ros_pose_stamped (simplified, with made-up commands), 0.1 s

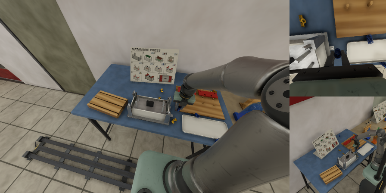R 404 22 921, 1 0 -100, -1 -100 0, 21. Base. Head 12 50. Camera 8 167 1449, 63 14 -76, 22 -98 0
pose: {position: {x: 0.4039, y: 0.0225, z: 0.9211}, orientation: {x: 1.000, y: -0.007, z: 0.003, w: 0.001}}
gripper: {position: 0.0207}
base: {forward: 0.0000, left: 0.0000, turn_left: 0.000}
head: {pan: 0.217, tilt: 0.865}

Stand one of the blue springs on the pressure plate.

pose: {position: {x: 0.4020, y: 0.0405, z: 0.9711}, orientation: {x: 1.000, y: -0.007, z: 0.000, w: 0.000}}
gripper: {position: 0.0107}
base: {forward: 0.0000, left: -0.0001, turn_left: 0.000}
